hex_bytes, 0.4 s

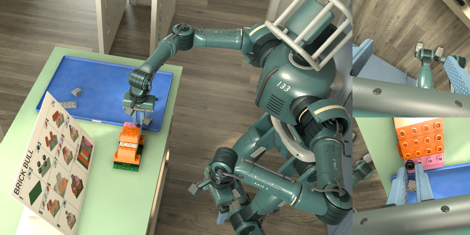R -50 1203 1080, -1 100 1, -99 -1 10, 13. L 196 1115 683, 0 100 0, -29 0 96, 110. Base. Camera 1335, 6 74 68, 100 -8 0

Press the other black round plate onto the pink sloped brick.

42976E80980E81081CE11800800800800800800000800800800
